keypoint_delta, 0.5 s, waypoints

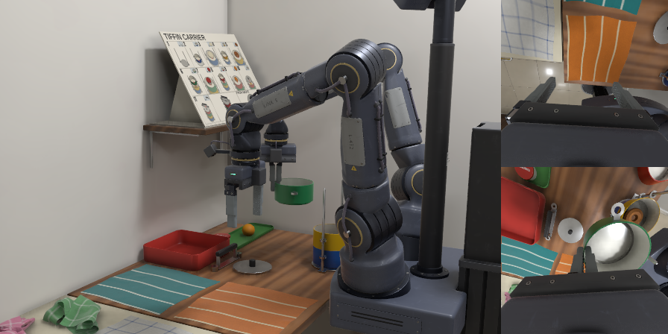R 72 386 1767, 0 100 0, 100 0 -3, 3. L -10 378 1417, 0 100 0, 47 0 88, 110. Base. Camera 625, 0 18 98, 100 -1 0

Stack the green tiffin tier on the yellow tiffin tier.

R544484569506500509494500495 L500500500500500500500500500 B500500500
